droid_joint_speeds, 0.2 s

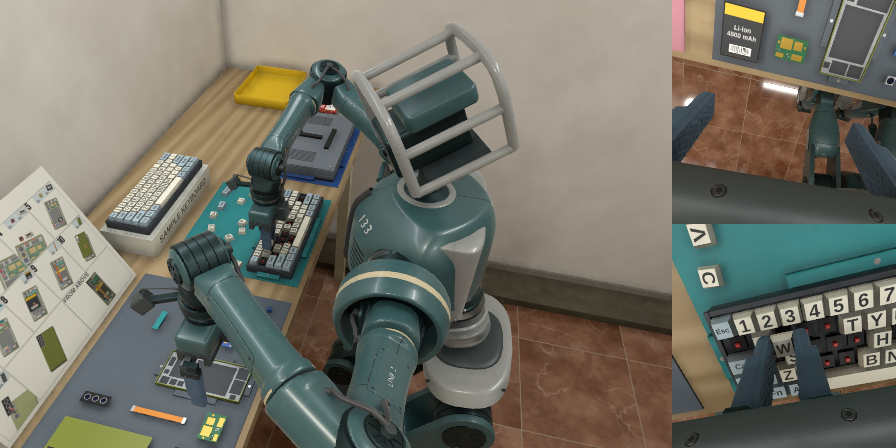R joints 109 36 -106 121 -79 78 -98, 359 -105 49, 0 0 -100, 0 -100 0, 18. L joints 10 111 18 125 -57 99 -141, 289 344 205, 0 0 -100, 0 -100 0, 110. Torso joints 263. Base. Camera 35 795 887, 14 -76 -64, -97 -22 4

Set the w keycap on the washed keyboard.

[0.01, -0.02, 0.00, -0.01, 0.00, 0.01, 0.01, 0.88, 0.00, 0.00, 0.00, 0.00, 0.00, 0.00, 0.00, 0.00, 0.000, 0.000, 0.000, 0.00]
